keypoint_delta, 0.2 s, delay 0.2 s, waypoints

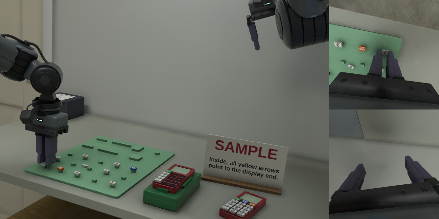R 308 42 1063, 39 91 15, -90 34 28, 94. L -270 378 917, 0 100 0, -92 0 40, 15. Base. Camera 406, 2 24 97, 100 -8 0

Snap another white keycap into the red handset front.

R499500500 L502486498506501499494501504 B500500500
